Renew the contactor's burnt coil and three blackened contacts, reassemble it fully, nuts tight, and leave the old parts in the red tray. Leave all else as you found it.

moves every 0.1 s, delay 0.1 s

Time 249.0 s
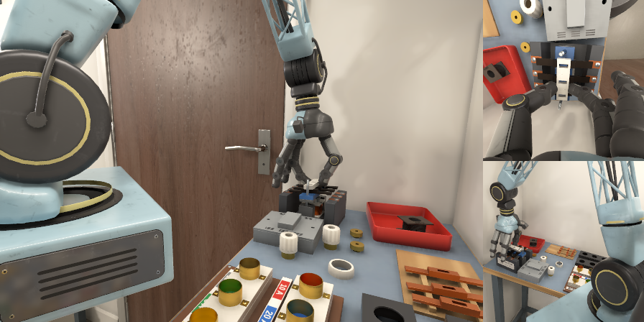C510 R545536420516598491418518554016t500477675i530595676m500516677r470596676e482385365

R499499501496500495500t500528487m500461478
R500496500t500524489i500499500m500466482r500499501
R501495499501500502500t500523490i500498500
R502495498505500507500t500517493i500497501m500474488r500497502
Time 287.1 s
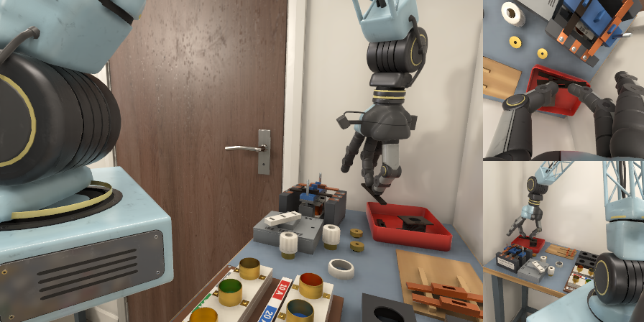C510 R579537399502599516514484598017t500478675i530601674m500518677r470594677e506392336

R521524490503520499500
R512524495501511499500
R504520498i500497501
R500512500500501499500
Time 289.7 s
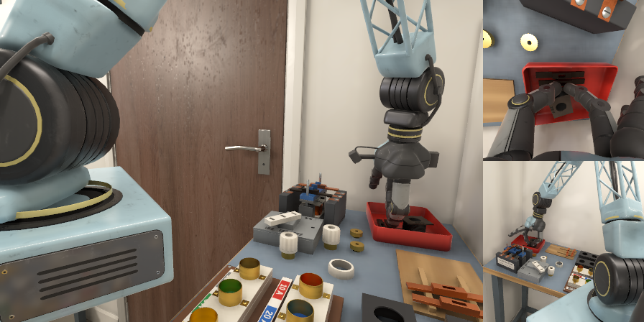C510 R585552396507598518534480592000t500486676i530625657m500509678r470624657e515399338

Rt500493500m500510500
Rt500489500m500514500
Rt500488500m500513500
hold
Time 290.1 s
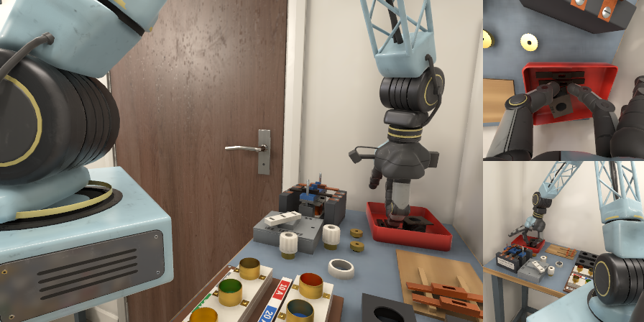C510 R585552396507598518534480592021t500477676i530625657m500521678r470624657e515399338

hold
hold
hold
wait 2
R500494500
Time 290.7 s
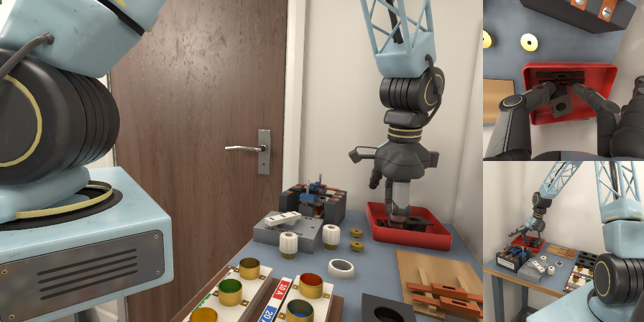C510 R585552396507598518534480592031t500472676i530624657m500526678r470624657e515399338

R500487499
R499479496500497500500
R498476490499491500500
R495484476498481501500
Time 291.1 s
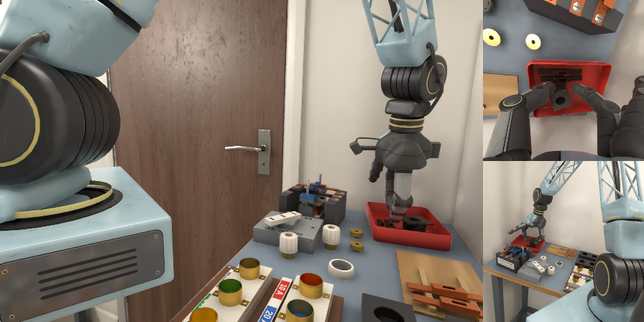C510 R584545394506598518528481594031t500472676i530624657m500526678r470624657e511395335

R492495464497472501500
R491502456496465501500
R490504453495462500500
R489505452495461499500
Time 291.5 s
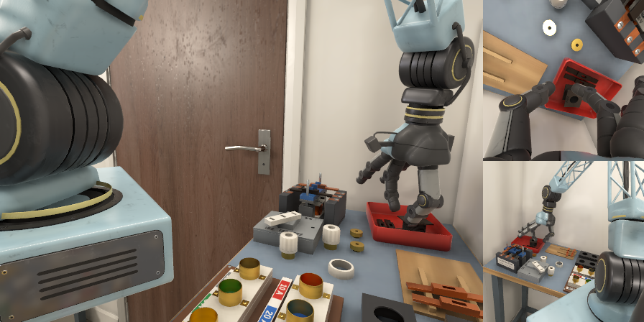C510 R580544374498599513474487596031t500472676i530624657m500526678r470624657e510395322

R488504452496461499500
R488504452496461499500
R489504453496462498500
R489504456496464498500
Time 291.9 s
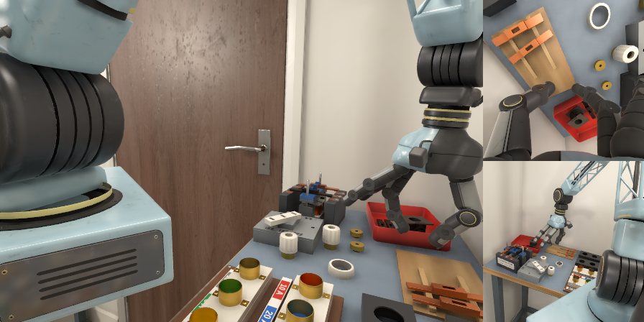C510 R575546356495600506430492571031t500472676i530624657m500526678r470624657e507395309

R490503460497468498500
R492503468498474498500
R494502475498480498500
R495501483499486499500
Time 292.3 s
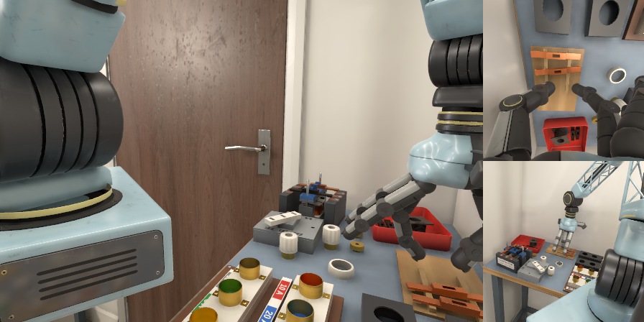C510 R571547341498600501406497535031t500472676i530624657m500526678r470624657e503394301

R497500490499492499500
R499500495
R500500499500499500500
hold
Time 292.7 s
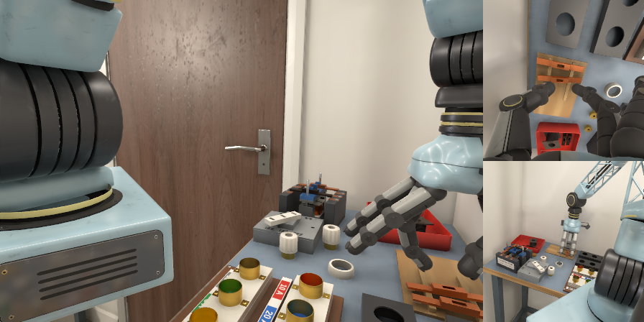C510 R571547339498600501405498530031t500472676i530624657m500526678r470624657e501394300

hold
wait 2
R500500500
hold
hold
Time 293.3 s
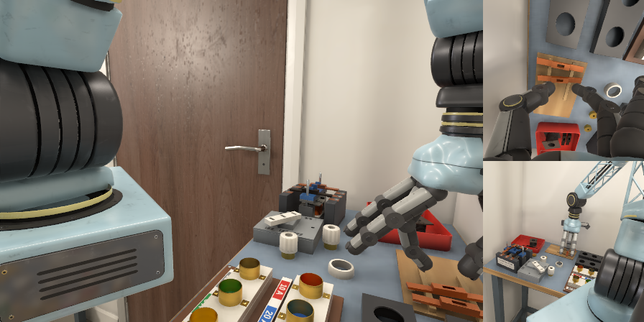C510 R571547339498600501405498530031t500472676i530624657m500526678r470624657e502394299

R502503500500501500500
R503507499
R503511499499501500500
R502513500499501500500
R502511500
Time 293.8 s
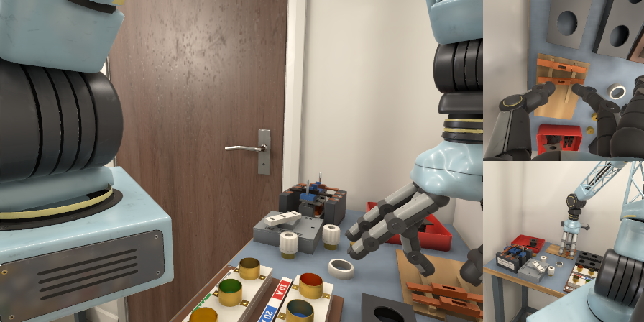C510 R572550339498600501405498532031t500472676i530624657m500526678r470624657e505396300

R501507500
hold
hold
Rt500502500m500498500
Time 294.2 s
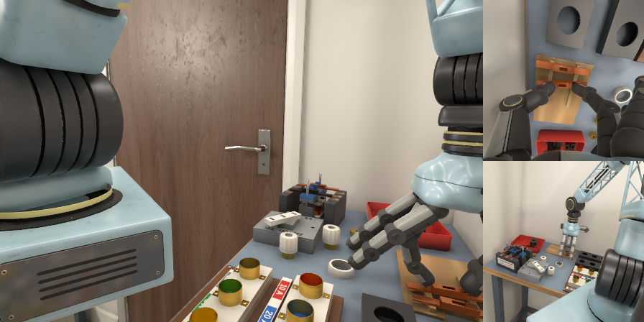C510 R572553339498600500405498532031t500472676i530624657m500526678r470624657e507397300

Rt500505500m500495500
Rm500495500
Rt500505500m500495500
Rt500505500m500501500
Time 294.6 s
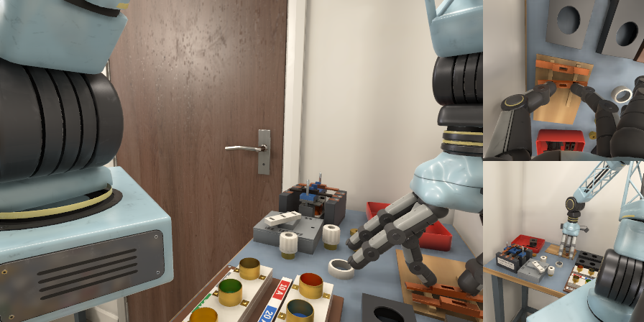C510 R572553339498600500405498532023t500476676i530624657m500523679r470624657e506397300

Rt500505500m500501500
Rt500505500
Rt500506500
Rt500506500
Rt500506500
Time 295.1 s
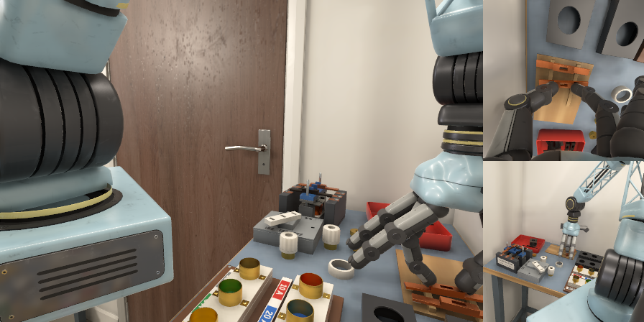C510 R572553339498600500405498532021t500480676i530624657m500524679r470624657e506397300

Rt500506499
R499502500t500506500
Rt500506500
Rt500504498i500498502m500492497r500499501
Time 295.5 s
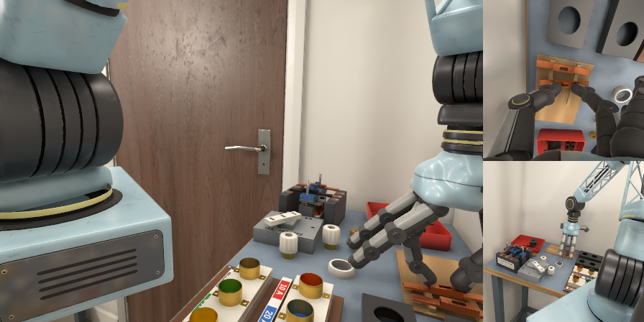C510 R572552339498600500405498532016t500485676i530624657m500525679r470624657e506397300

Rt500508495i500494505m500483494r500494505
Rt500512493i500493506m500476491r500493506
Rt500513494i500492506r500492506
Ri500492506r500492506
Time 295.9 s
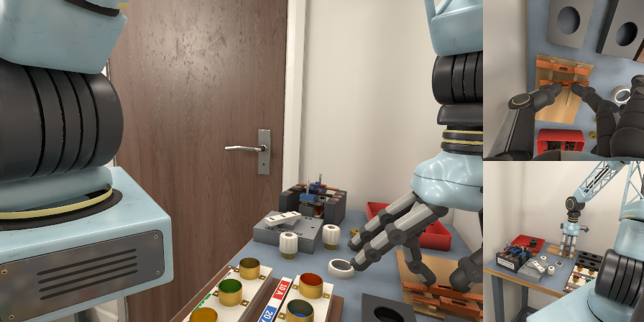C510 R572553339498600500405498532016t500485676i530618663m500524678r470618662e506397300

Ri500492506r500492506
Ri500492505r500492505
Ri500492505r500492505
Ri500492505r500492505
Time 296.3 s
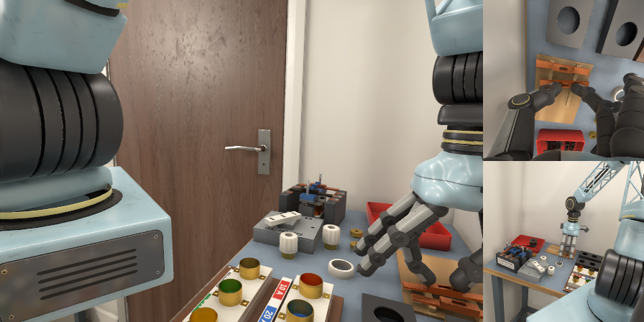C510 R572553339498600500405498532016t500485676i530608669m500524678r470608669e506397300

R500501500i500492505r500492505
R500500500i500492505r500492505
R500497500i500493503r500492504
R499492501
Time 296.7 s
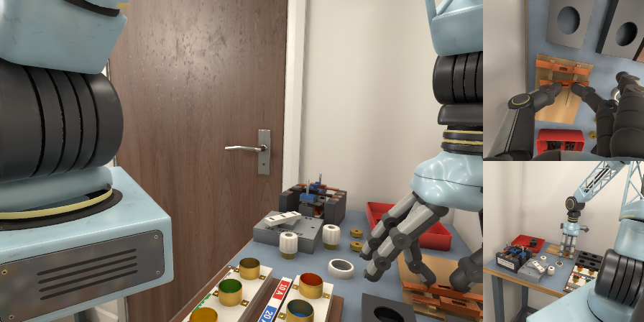C510 R572553339498600500405498532016t500485676i530600674m500524678r470600674e506397300

R496485508500501500500
R493480518500502500500i500498501r500498501
R489478532500503500500
R485478542500504500500
